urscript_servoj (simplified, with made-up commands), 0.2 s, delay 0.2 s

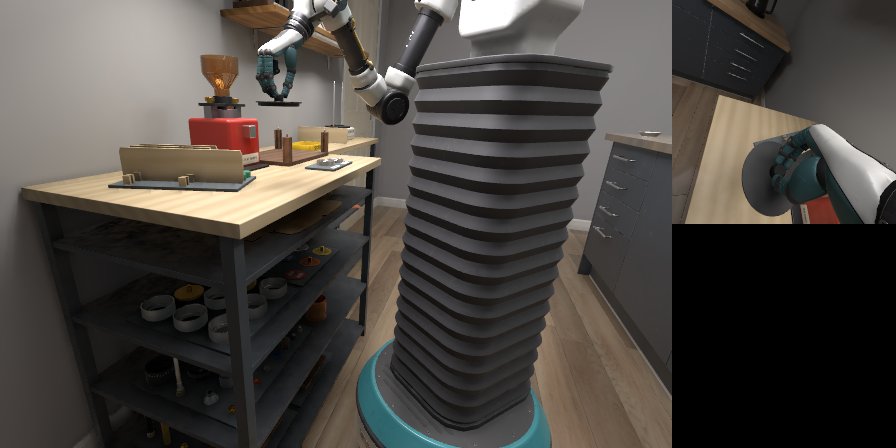R joints 11 16 130 20 -102 4, 429 -257 1059, 0 -1 -100, 99 16 0, 13, tips 15 33 124, 23 61 126, 6 61 125, -10 42 56, -22 42 51. Torso joints 454. Base. Camera 720 560 1025, -46 -83 -32, -88 48 2
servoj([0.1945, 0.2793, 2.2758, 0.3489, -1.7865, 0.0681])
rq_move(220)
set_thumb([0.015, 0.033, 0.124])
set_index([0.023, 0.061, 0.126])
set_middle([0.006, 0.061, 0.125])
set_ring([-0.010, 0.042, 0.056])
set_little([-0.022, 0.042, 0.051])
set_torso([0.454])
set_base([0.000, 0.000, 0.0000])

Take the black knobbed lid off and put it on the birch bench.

servoj([0.0149, 0.2028, 2.0982, 0.2535, -1.4527, -0.0456])
rq_move(255)
set_thumb([0.017, 0.052, 0.117])
set_index([0.022, 0.051, 0.123])
set_middle([0.006, 0.052, 0.122])
set_ring([-0.011, 0.042, 0.056])
set_little([-0.022, 0.042, 0.050])
set_base([0.000, 0.000, 0.0005])
